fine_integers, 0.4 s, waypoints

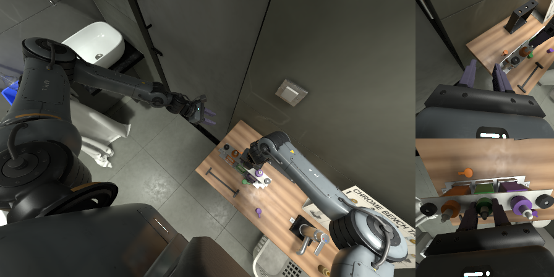R 426 -25 1040, -1 0 -100, 9 -100 0, 35. L 468 239 1114, 47 -57 -67, -77 -64 0, 38. Base. Camera 200 34 1812, 24 21 -95, 66 -76 0
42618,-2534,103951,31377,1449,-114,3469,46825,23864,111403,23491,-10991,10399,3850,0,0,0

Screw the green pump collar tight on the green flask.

42679,-2563,103889,29292,-11380,-56,2966,46846,23875,111413,23490,-10991,10403,3850,11,-5,3
